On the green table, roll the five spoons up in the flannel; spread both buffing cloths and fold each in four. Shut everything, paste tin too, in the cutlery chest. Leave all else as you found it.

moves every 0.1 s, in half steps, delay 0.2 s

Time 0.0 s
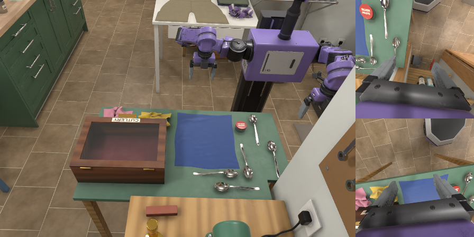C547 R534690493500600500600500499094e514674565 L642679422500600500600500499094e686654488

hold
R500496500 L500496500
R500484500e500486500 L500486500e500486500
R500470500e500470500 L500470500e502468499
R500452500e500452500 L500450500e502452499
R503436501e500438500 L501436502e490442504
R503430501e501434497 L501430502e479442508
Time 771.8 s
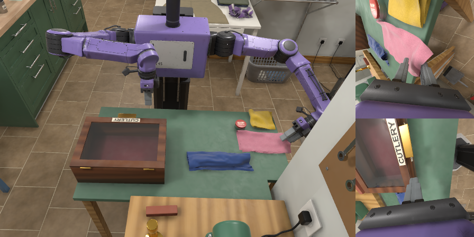C547 R474687442500598483499517598000e391629464 L631728429434573482574567501033e631657509

L498500501
hold
hold
hold
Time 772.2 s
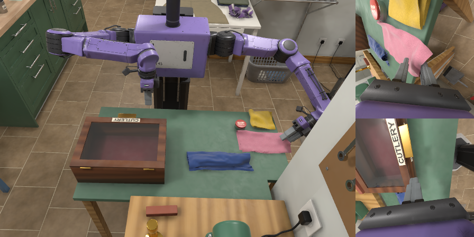C547 R474687443500598483499517598000e391629464 L631728430434573482574567501033e631657509

L500498500499498503500
L502498499498498508500
L505496497495496515500
L507496496494494520500
L508496497493494523500
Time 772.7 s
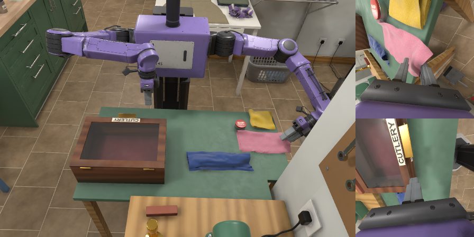C547 R474687443500598483499517598000e391629464 L631728430433571481573569501033e631657508

L508494497492492524500
L508492497493492526500
L508492497493492526500
L508492497493492526500
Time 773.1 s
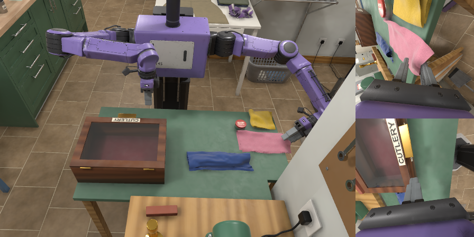C547 R474687443500598483499517598000e391629464 L633728429425562476564577501033e631658505

L508494497493490526500
L506494498494490525500
L506494498495490522500
L506494498496492517500
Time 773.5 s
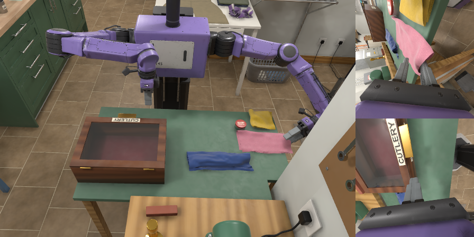C547 R474687443500598483499517598000e391629464 L634726429418550470552585500033e630659500

L503494498497494514500
hold
L500498500
hold
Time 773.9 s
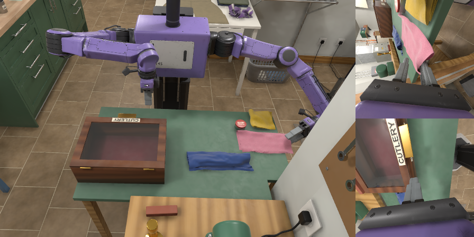C547 R474687443500598483499517598000e391629464 L635725429415541466544590500033e629660498

hold
hold
L497500499
L494500499500500500496
L492502498
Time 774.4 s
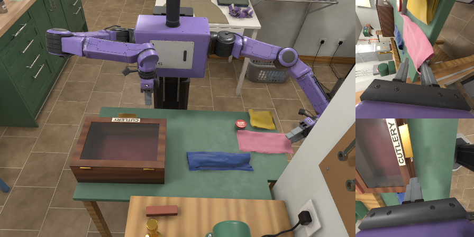C547 R474687443500598483499517598000e391629464 L635725429415540465542591500033e629661498

L490502499
L490504499
L487504499500500500497
hold
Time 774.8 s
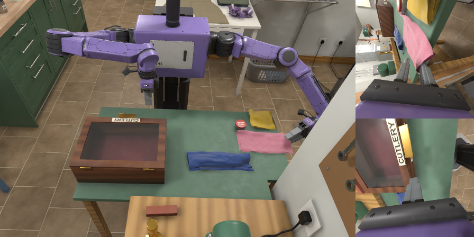C547 R474687443500598483499517598000e391629464 L633726428415540465542591500029e630660498

L493502500
hold
L497500499
hold
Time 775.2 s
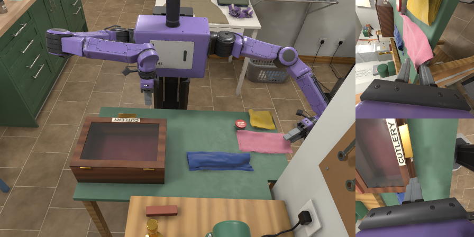C547 R474687443500598483499517598000e391629464 L632726428415540465542591500026e630660499

hold
L499500503
L502500506500502500500
L502500511
L503500512
L501500513501502502500
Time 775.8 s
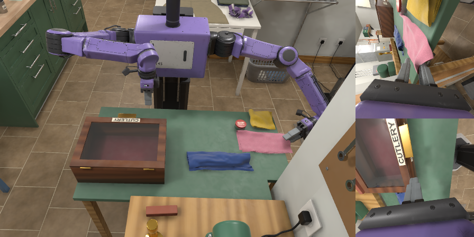C547 R474687443500598483499517598000e391629464 L632726429415540466542591500026e630660499

L501500516501504502497
L498500515
L497502514502504499500
L496502512
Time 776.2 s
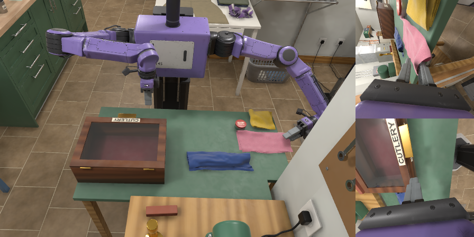C547 R474687443500598483499517598000e391629464 L632726431414539467542591500023e630660500

L496502509
L496500505500502500500
hold
hold
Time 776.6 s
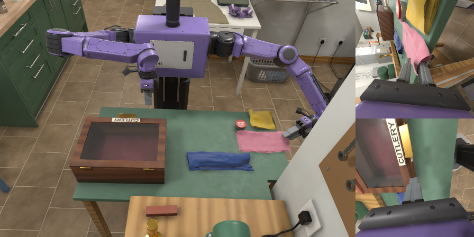C547 R474687443500598483499517598000e391629464 L632727433414540469542591500023e630660501

L500500500
hold
hold
L504500500501500497503
L511502498501500494508
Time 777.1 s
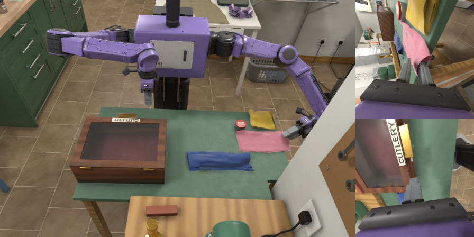C547 R474687443500598483499517598000e391629464 L632727433414540469542591499023e630660501

L521502496502498492500
L526506496501498487518
L528512496501498483500
L527520497500500481516
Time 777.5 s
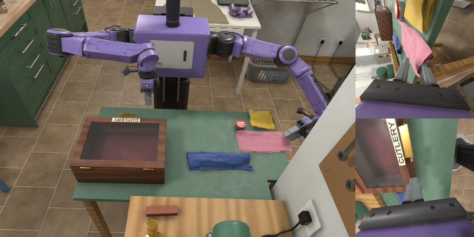C547 R474687443500598483499517598000e391629464 L634727432415543469546589500049e630660500

L519526500500500481500
L509530499499500484511
L496528500500500488500
L488524500501500490506
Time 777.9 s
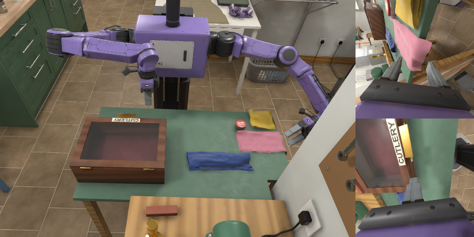C547 R474687443500598483499517598000e391629464 L637731432420551469554584500076e630660500

L484520501500500493500
L484514501
L488508500500500496500
hold
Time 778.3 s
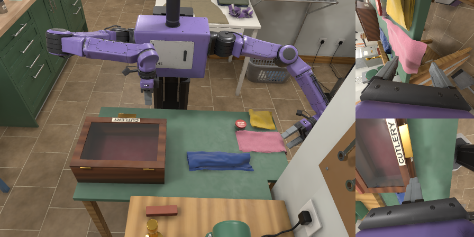C547 R474687443500598483499517598000e391629464 L635734432422555469558582500082e630659502

L497502499
hold
hold
L494500499
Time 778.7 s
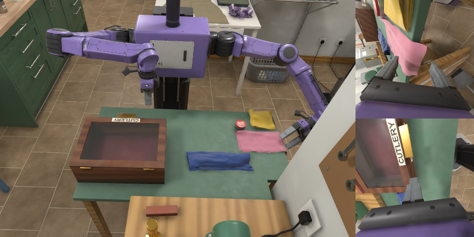C547 R474687443500598483499517598000e391629464 L635735432423556469559581500082e630659503

L492502498500500500503
L485502495
L480502494
L477502493
L475500494
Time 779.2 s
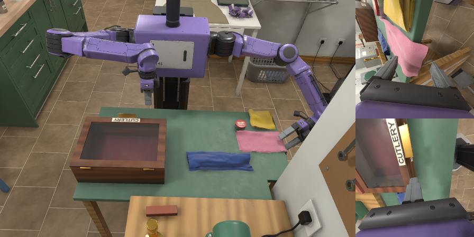C547 R474687443500598483499517598000e391629464 L633735431423556469559581500085e631659503

L472500497
L468498499
L471496499
L477494501500500500485
